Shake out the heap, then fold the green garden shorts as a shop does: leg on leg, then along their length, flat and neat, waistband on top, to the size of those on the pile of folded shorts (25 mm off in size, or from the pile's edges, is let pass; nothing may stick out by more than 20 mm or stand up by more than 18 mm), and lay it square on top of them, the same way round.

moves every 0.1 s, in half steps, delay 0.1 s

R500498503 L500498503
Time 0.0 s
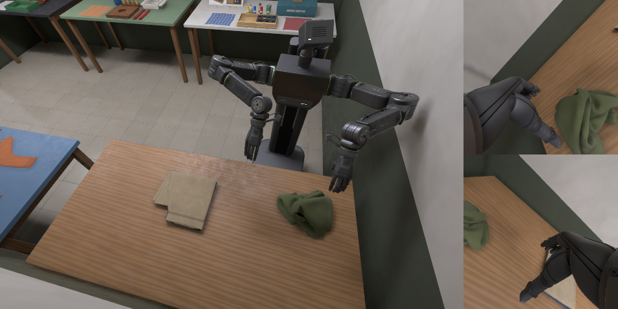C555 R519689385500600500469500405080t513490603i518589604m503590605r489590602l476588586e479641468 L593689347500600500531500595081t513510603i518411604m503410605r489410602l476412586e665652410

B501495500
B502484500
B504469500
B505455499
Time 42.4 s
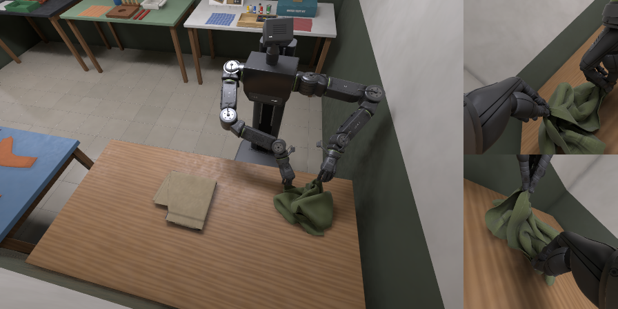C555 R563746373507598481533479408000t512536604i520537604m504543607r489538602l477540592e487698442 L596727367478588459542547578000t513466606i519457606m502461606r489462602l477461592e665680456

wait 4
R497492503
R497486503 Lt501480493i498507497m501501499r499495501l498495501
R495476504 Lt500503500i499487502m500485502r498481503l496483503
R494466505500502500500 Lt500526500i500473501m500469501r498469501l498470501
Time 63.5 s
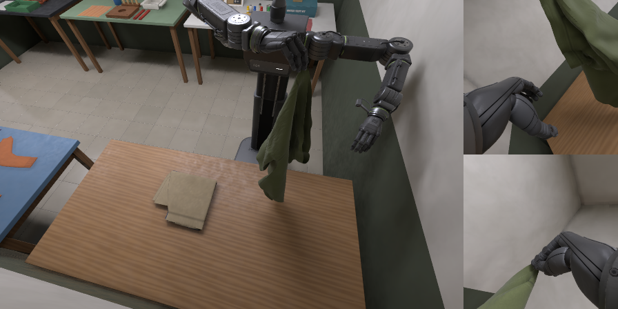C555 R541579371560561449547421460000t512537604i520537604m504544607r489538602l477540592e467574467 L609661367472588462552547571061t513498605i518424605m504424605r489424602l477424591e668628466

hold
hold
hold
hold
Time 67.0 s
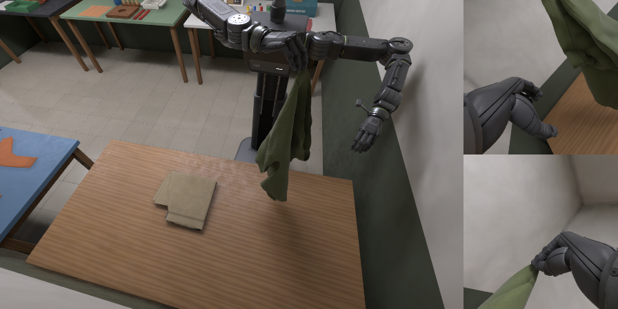C555 R541579371560561449547421460000t512537604i520537604m504544607r489538602l477540592e467574467 L609661367472588462552547571061t513498605i518424605m504424605r489424602l477424591e668628466

hold
hold
hold
hold
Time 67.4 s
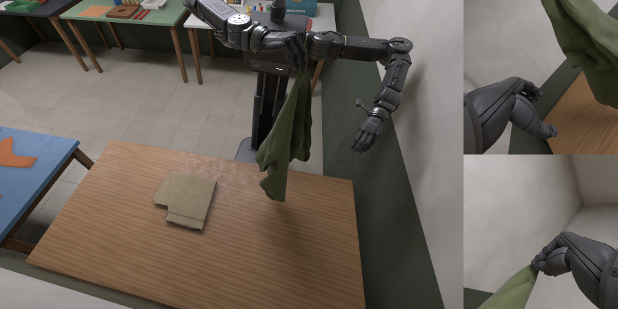C555 R541579371560561449547421460000t512537604i520537604m504544607r489538602l477540592e467574467 L609661367472588462552547571061t513498605i518424605m504424605r489424602l477424591e668628466

hold
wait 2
L497498500501500502500
L495498497505502503500
L494498490514504509500
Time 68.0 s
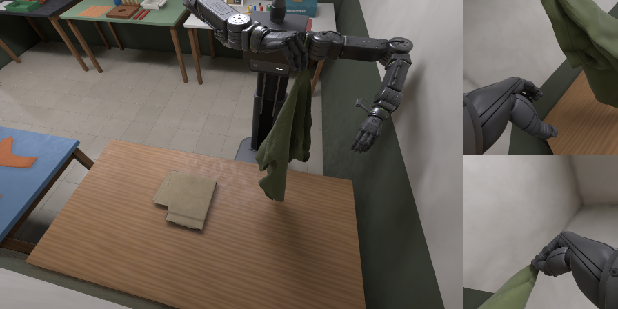C555 R541579371560561449547421460000t512537604i520537604m504544607r489538602l477540592e467574467 L609661367472588462552547571061t513498605i518424605m504424605r489424602l477424591e668628466

L491498484520506514500
L487498476524508519500
L482498473528510520500
L479498473531510523500
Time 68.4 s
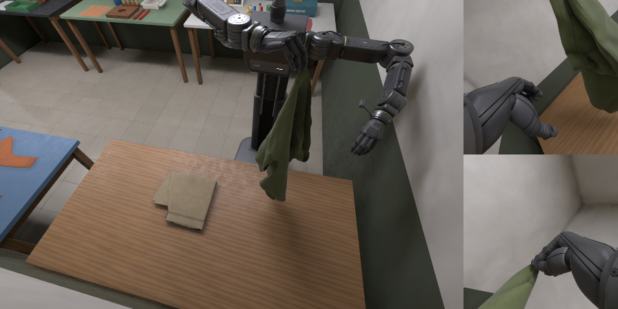C555 R541579371560561449547421460000t512537604i520537604m504544607r489538602l477540592e467574467 L607661364463589474551543575061t513498605i518424605m504424605r489424602l477424591e666628459

L475498474531510523500
L473498476531510523500
L470498478531510523500
L469500479534510524500
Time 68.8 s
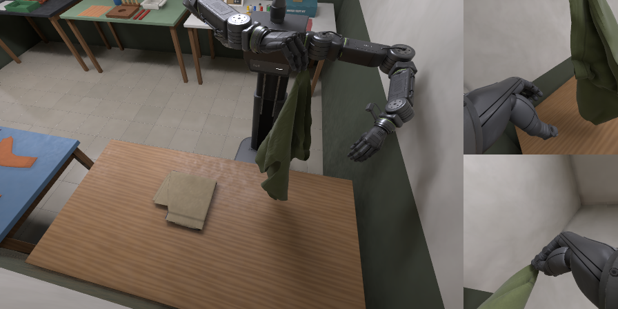C555 R541579371560561449547421460000t512537604i520537604m504544607r489538602l477540592e467574467 L603661360450586494550535579061t513498605i518424605m504424605r489424602l477424591e662628449

L467500481532510525500
L467500481532510525500
L466500482531510523500
L464500483533510522500
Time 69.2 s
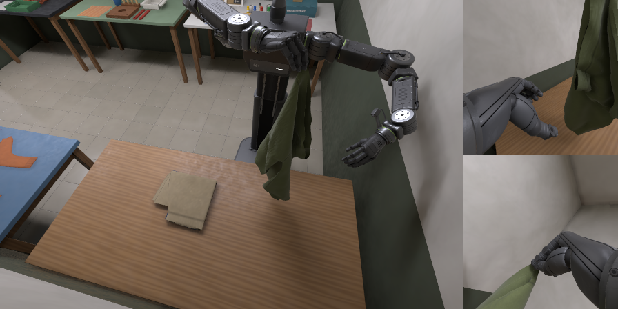C555 R541579371560561449547421460000t512537604i520537604m504544607r489538602l477540592e467574467 L598662356438577514551526582061t513498605i518424605m504424605r489424602l477424591e656628439

L461500486533510522500
L461502486531510523500e452526449
L461502489531508523500e452534449
L460506490532506525500e452540454
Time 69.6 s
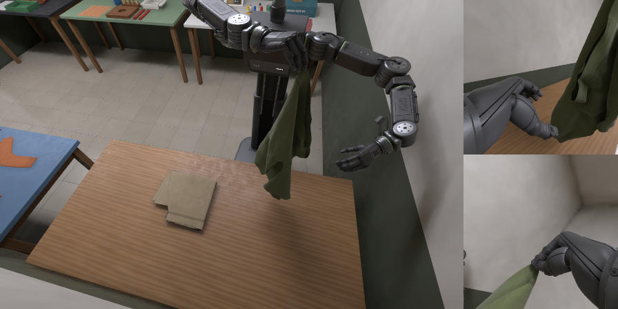C555 R541579371560561449547421460000t512537604i520537604m504544607r489538602l477540592e467574467 L591662354430564531553518583061t513498605i518424605m504424605r489424602l477424591e649632430

L457506493534504524500e453536459
L452506494534502524500e454536463
L449506497534502524500e455538470
L448506501533500522500e461536473
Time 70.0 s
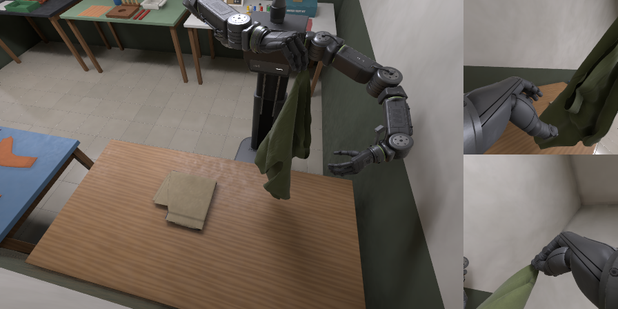C555 R542579371560561449547421460000t512537604i520537604m504544607r489538602l477540592e467574467 L584662352423546544554508584061t513498605i518424605m504424605r489424602l477424591e642638424

L452506502527500519500e464536481
L461504504520500514500e473532487
L474502504514500509500
hold
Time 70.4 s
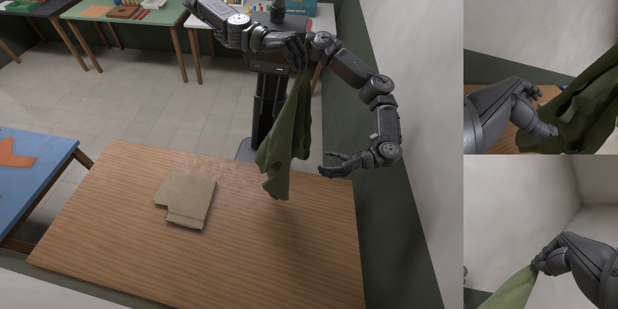C555 R541579371560561449547421460000t512537604i520537604m504544607r489538602l477540592e467574467 L576663352419530551553501585061t513498605i518424605m504424605r489424602l477424591e638643422

L493498504503500503500
hold
hold
hold
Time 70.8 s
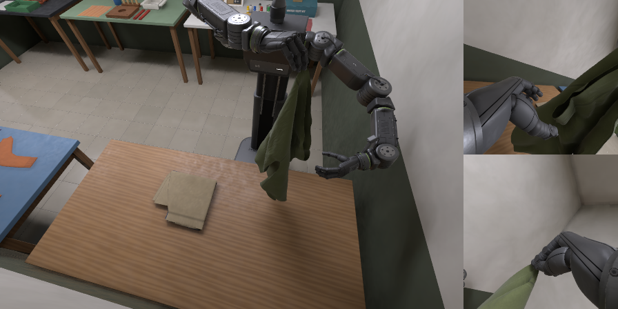C555 R542579371560561449547421460000t512537604i520537604m504544607r489538602l477540592e467574467 L575663352419528551553500585061t513498605i518424605m504424605r489424602l477424591e637643422

L498498504
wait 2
L495500507t500499500i500502500m500501500r500501500l500501500
L489500512t500495500i500505500m500505500r500505500l500503500
L480502517e502514506
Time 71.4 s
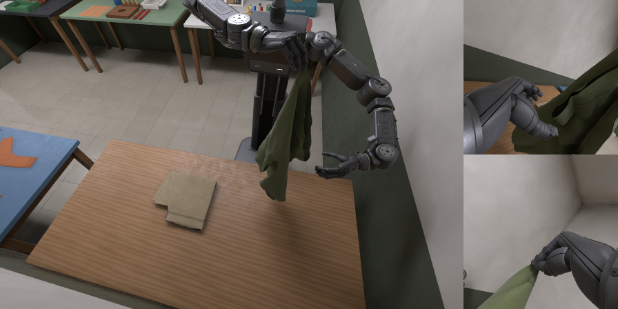C555 R541579371560561449547421460000t512537604i520537604m504544607r489538602l477540592e467574467 L575663352419528551553500585059t513497605i518425605m504425605r489425602l477426592e637644422

L472504522t500499500i500501500m499500500e504522510
L464508529t500494500i500504500m500501500l499498499e505526512
L460510530t500498500i500501500m500501500l499496499e503526513
L457510533t500494500i500504500m500503500l499497499e503526513
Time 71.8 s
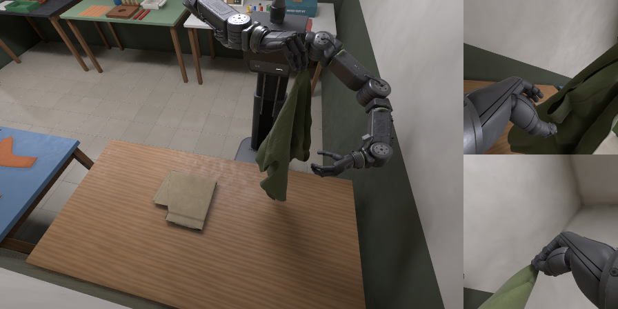C555 R541579371560561449547421460000t512537604i520537604m504544607r489538602l477540592e467574467 L570665355419528551553500585050t513492605i518430605m503428605r489429602l478430593e639647424

L457510533t500501500i500499500m500501500e502526511
L460508533l499498499e501526510
L464508529e498526510
L472506522e495522507
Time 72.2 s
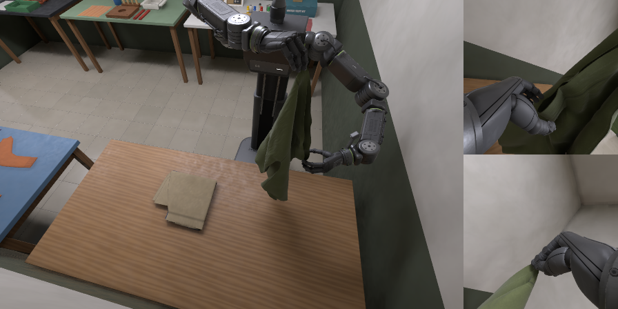C555 R541579371560561449547421460000t512537604i520537604m504544607r489538602l477540592e467574467 L563667360419528551553500585049t513491605i518430605m503430605r489429602l477430593e640651427

L479504516l500497499e494518505
L488500511
hold
hold
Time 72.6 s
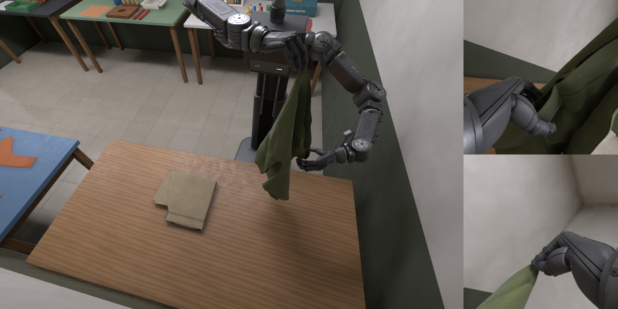C555 R541579371560561449547421460000t512537604i520537604m504544607r489538602l477540592e467574467 L560667362419528551553500585049t513492605i518430605m503430605r489429602l478430593e640653427

L498498504500498500500l499497499
hold
hold
L498498504500500500500
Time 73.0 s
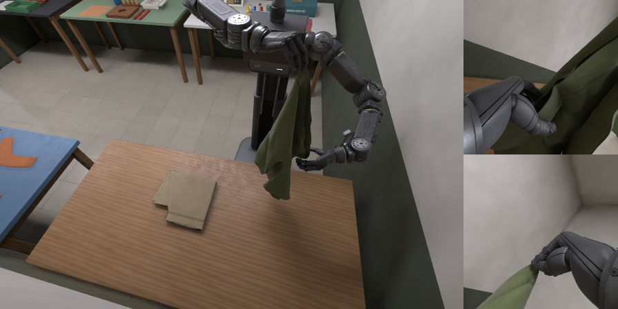C555 R541579371560561449547421460000t512537604i520537604m504544607r489538602l477540592e467574467 L560667362418528551553500585049t513492605i518430605m503430605r489429602l478430593e640653428

Lt500495500i500505500m500505500r500505500l499499499
Ll499499499
Li500505500m500505500r500505500l499499499
Lt500496500i500505500m500505500r500505500l499498498
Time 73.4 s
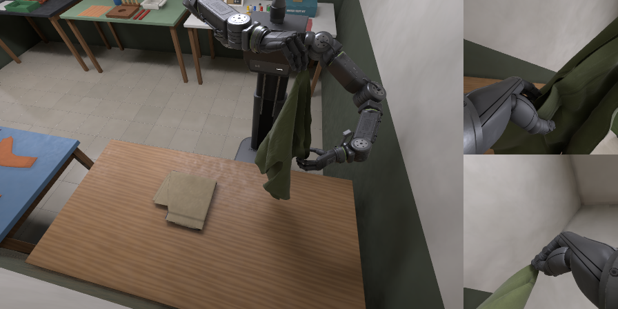C555 R541579371560561449547421460000t512537604i520537604m504544607r489538602l477540592e467574467 L560667362418528551553500585041t513488605i518434605m503434605r489433602l477432593e640653428

Lt500496500i500505500m500505500r500505500
Lt500496500i500505500m500505500r500505500l500498498
Lt500496500i500505500m500505500r500505500l500502499
Lt500495500i500505500m500505500r500505500l500505500
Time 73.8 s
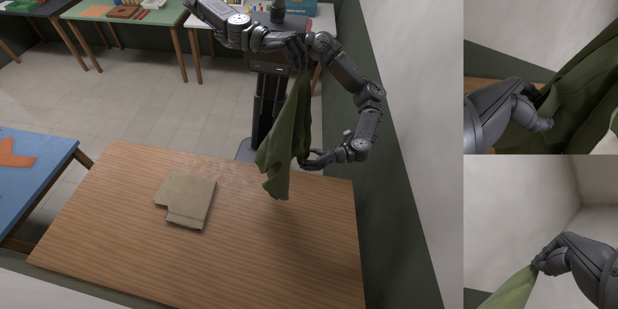C555 R541579371560561449547421460000t512537604i520537604m504544607r489538602l477540592e467574467 L560667362418528551553500585030t513483605i518441605m503441605r490440602l477431592e640653428

Lt500495500i500505500m500505500r500505500l500506500
Lt500495500i500505500m500505500r500505500l500506500
Lt500495500i500505500m500505500r500505500l500505500
Lt499495500i500505500m500505500r500505500l500505500
